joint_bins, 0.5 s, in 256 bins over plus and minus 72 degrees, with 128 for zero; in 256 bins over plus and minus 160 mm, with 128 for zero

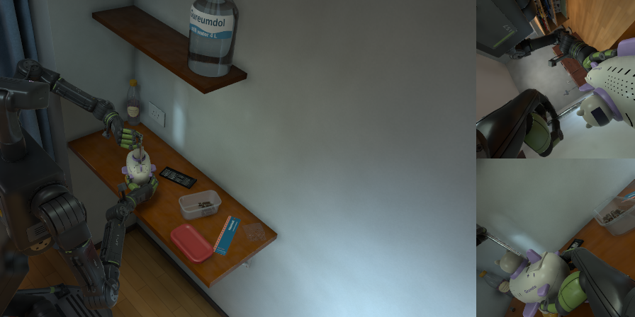R joints 5 21 -42 116 -30 -31 135, 460 18 80, 46 88 -11, 89 -46 -3, 73, tips 16 3 125, 21 92 126, 4 90 125, -12 85 121, -28 104 102. L joints 108 47 -124 106 29 39 -28, 474 20 246, 61 -79 -10, 79 61 0, 0, tips 18 -38 105, 19 -54 107, 6 -46 62, -10 -43 56, -22 -42 51. Torso joints 397. Base. Camera -287 -1063 1271, 61 49 -62, 71 -69 14

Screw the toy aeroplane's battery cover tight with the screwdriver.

128 128 128 128 128 128 128 154 128 128 128 128 128 128 128 128 128 128 128 128 128 128 128 85 141 183 157 146 58 101 0 129 125 125 129 129 125 128 128 129 128 128 128 128 128 128 128 128 128 128
